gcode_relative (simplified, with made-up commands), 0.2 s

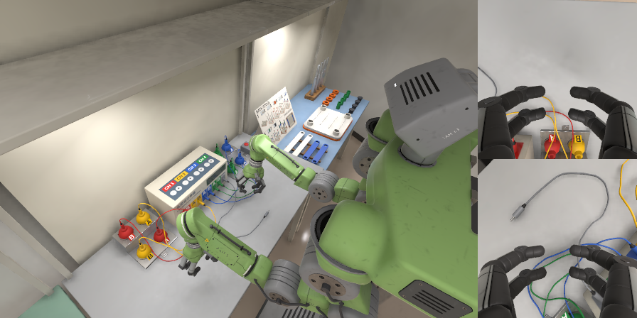R 487 -145 84, -2 27 -96, 71 68 18, 34, tips 18 -25 131, 18 25 130, -18 25 130, -18 -25 131. L 443 248 100, 0 0 -100, 0 100 0, 33, tips 18 25 131, 18 -25 130, -18 -25 130, -18 25 130. Base. Camera 122 502 977, 40 -61 -68, -82 -58 3

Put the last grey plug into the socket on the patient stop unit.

T1 G91 G1 X-35.1 Y12.0 Z-5.7 A-6.2 B2.8 C-15.4 S33.6
T2 G91 G1 X0.0 Y0.0 Z0.0 A0.0 B0.0 C0.0 S33.1
